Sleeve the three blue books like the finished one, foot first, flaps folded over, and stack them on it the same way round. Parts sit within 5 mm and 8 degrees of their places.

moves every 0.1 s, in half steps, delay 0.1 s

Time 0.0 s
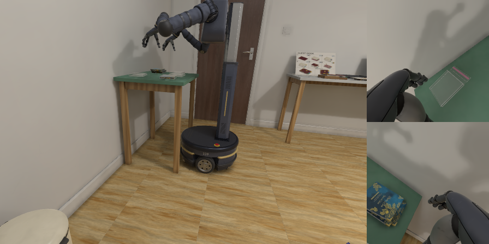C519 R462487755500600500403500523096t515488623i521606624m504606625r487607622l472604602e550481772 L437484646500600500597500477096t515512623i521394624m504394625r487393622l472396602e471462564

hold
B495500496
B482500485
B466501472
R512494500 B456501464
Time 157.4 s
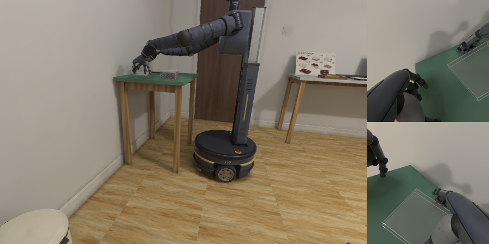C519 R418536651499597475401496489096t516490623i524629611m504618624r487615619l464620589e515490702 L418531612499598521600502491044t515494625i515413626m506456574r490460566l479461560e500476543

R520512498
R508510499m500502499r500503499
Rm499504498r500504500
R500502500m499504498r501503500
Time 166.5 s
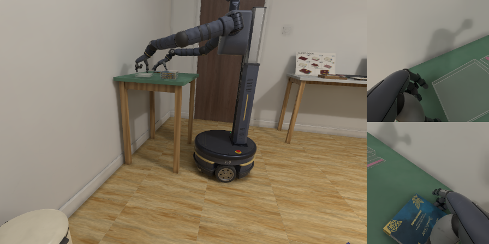C519 R443539733496597475400496500096t517487622i524629611m503606625r488604623l463621588e548487746 L419531629499598521600502493044t515494625i515413626m506456574r490460566l479461560e497476557

R502476500
R500470500
R500474500
R500484500
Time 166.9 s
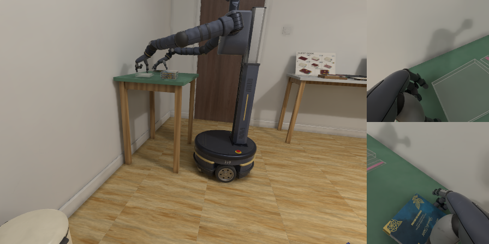C519 R444535733498597475400498500096t518486621i524629611m503606625r488602623l463621588e548486747 L419531629499598521600502493044t515494625i515413626m506456574r490460566l479461560e497476557

hold
hold
R494498489
R487498476 L500498500
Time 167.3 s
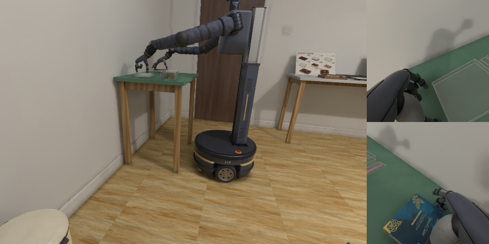C519 R444533733498597475400498500096t518486621i524629611m503606625r488602623l463621588e548485747 L419531629499598521600502493044t515494625i515413626m506456574r490460566l479461560e497476557

R480500457502496502500 L500496498
R473500442502494502500
R467500433502494502500
R465500429503496504500
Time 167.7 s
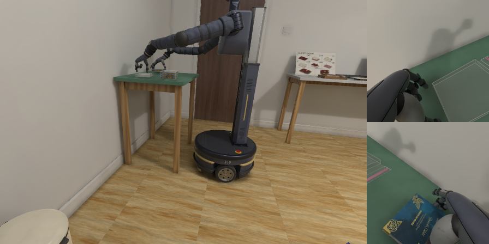C519 R439533725498597475400497498096t518486621i524629611m503606625r488602623l463621588e544486744 L419530629499598521600502493044t515494625i515413626m506456574r490460566l479461560e497476556

R464500427503496504500
R464500427503494504500
R465500429502494502500
R465500431500494502500
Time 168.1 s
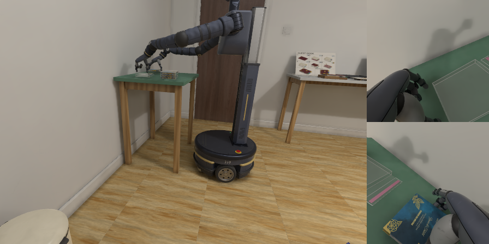C519 R431534710497597477400495494096t518486621i524629611m503606625r488602623l463621588e536488736 L419530629499598521600502493044t515494625i515413626m506456574r490460566l479461560e497476556

R465498433501494504500e463498462 L500502500
R468500437503496504500e465496464 L500504500
R477500451502496502500 L500506500
R486500468 L500508500
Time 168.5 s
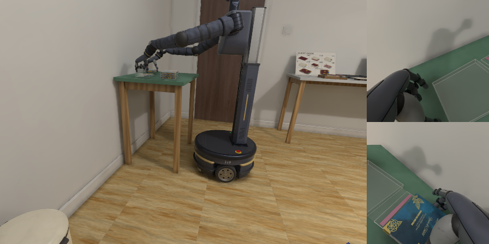C519 R424534695496597478401494490096t518486621i524629611m503606625r488602623l463621588e528488727 L419531629499598521600502493044t515494625i515413626m506456574r490460566l479461560e497476557

R494498487
hold
R500498502 L502498500498500502500
R500498500500500502500
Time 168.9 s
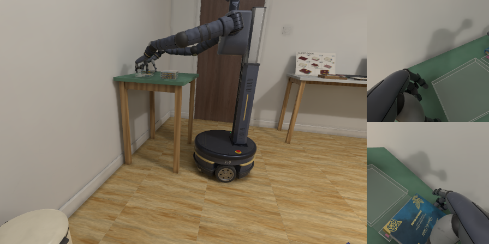C519 R422534691496598478401494488096t518486621i524629611m503606625r488602623l463621588e525488724 L419532629499598521600502493044t515494625i515413626m506456574r490460566l479461560e497477557

L500500500500500500500
R502500500 L500500500
hold
hold
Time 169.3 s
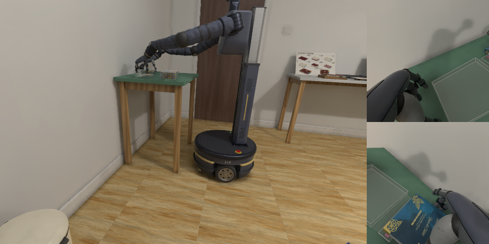C519 R422534691496598478401493488096t518486621i524629611m503606625r488602623l463621588e525488725 L419532629499598520600503493044t515494625i515413626m506456574r490460566l479461560e497477557

R500498500
R500500498 L500502500
R499506496502500500500 L500508502
R501514494504500499500 L501516506
R500518490504500499500 L501524506
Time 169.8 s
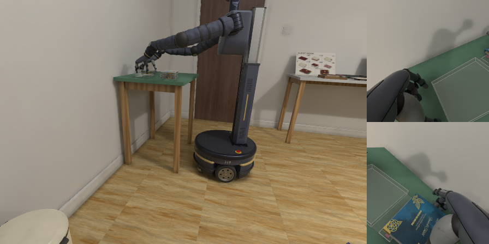C519 R422535691496598479401493488096t518486621i524629611m503606625r488602623l463621588e525489724 L419533629499598520600503493044t515494625i515413626m506456574r490460566l479461560e497477557

R499516486504500499500 L501524504
R499512484 L500520502
R499506484 L500514502
R501504484 L500508500e498496502
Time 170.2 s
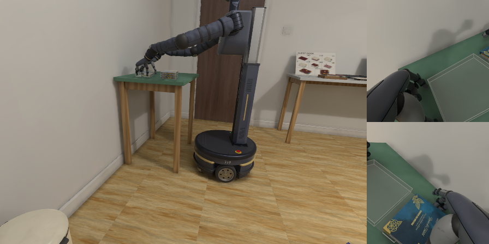C519 R422538688496598481401494488096t518486621i524629611m503606625r488602623l463621588e524490722 L419537631499598521600503493044t515494625i515413626m506456574r490460566l479461560e498480559

R500500480
R500500478498498500500
R499498474
R499500472498500500500
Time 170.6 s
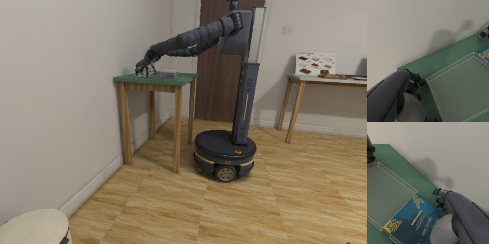C519 R422539684496598481401494488096t518486621i524629611m503605625r488602624l463621588e524490720 L419538631499598520600503493044t515494625i515413626m506456574r490460566l479461560e498479560

R499500470
R498500468498500500500
R499500470496500501500
R498500478
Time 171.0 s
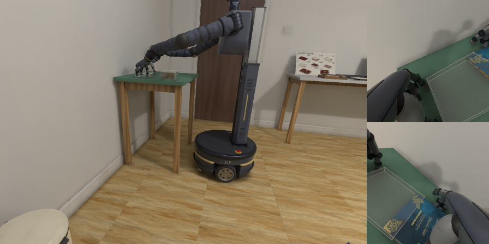C519 R421539678496598479401493488096t518486621i524629611m503605625r488602623l463621588e523491717 L419538631499598520600503493044t515494625i515413626m506456574r490460566l479461560e498479560

R500500488
hold
hold
hold
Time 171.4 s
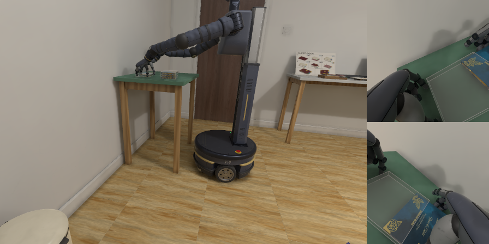C519 R421539674496597478401493488096t518486621i524629611m503605625r488602623l463621588e522492716 L419538631499598520600503493044t515494625i515413626m506456574r490460566l479461560e498479560

Rt500499500m500515496r499514496
Rt500499500m500519494r498519493
Rt500499500m500519494r497519492
Rm500513495r498517490
Rt500501500m500507499r499509495
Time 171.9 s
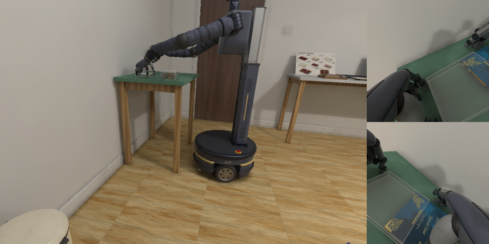C519 R421539674496597478401493488096t518486621i524629611m503624620r486620617l463621588e522492716 L419538631499598520600503493044t515494625i515413626m506456574r490460566l479461560e498479560

Rt500501500m500504500r500503498
Rr500499501
hold
Rr500499501
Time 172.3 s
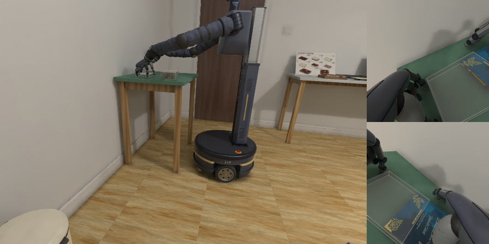C519 R421539674496597478401493488096t518485621i524629611m503631618r485628613l463621588e522492716 L419538631499598520600503493044t515494625i515413626m506456574r490460566l479461560e498479560

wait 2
R502492500t497506503i497466514m501467507r503471508l508481516
R505484503m501463507r503468508l509474519
R501474518498504502500i498473509l507479514
R498470535495508507500t500513504i499490503m501499501r500498501l502492504
